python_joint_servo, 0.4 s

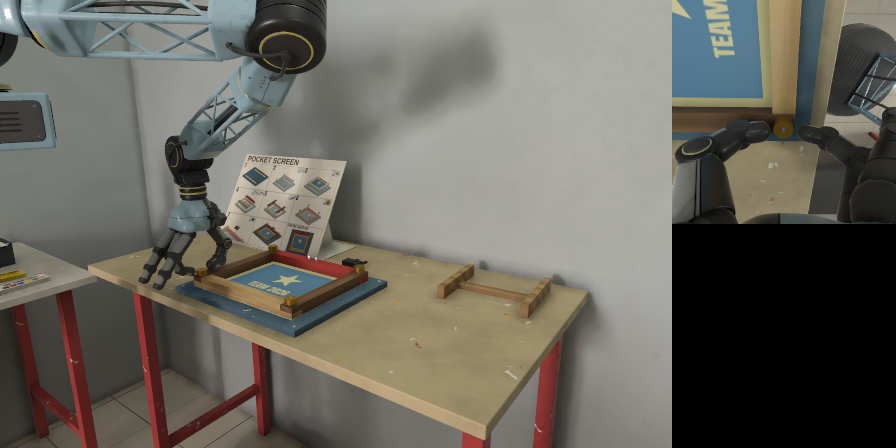R joints 34 89 55 133 65 -64 86, 429 152 50, 0 -1 -100, -95 -32 0, 33, tips 0 -29 158, 30 124 157, 0 27 160, -30 124 157. Torso joints 779. Camera 168 -948 433, 48 84 -25, 86 -50 -2
arm.servo_j([0.588, 1.546, 0.951, 2.324, 1.137, -1.120, 1.501])
arm.gripper.move(0.033)
arm.move_thumb(0.000, -0.029, 0.158)
arm.move_index(0.030, 0.124, 0.157)
arm.move_middle(0.000, 0.027, 0.160)
arm.move_ring(-0.030, 0.124, 0.157)
torso.move(0.779)

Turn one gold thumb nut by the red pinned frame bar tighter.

arm.servo_j([0.592, 1.515, 0.986, 2.333, 1.185, -1.124, 1.502])
arm.gripper.move(0.032)
arm.move_thumb(0.000, -0.030, 0.158)
